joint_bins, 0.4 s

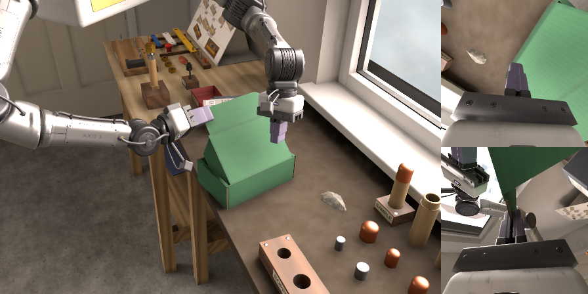R joints 46 56 -88 109 42 24 145, 452 -135 200, 43 90 0, -62 30 -72, 2. L joints 64 -3 -71 52 62 -75 -45, 625 -87 167, 9 -23 -97, -99 7 -11, 0. Torso joints 411. Base. Camera 952 -883 738, -43 70 -58, 86 52 -1

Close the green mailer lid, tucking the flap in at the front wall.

128 128 128 128 128 128 128 9 125 96 100 101 109 130 87 5 128 128 128 128
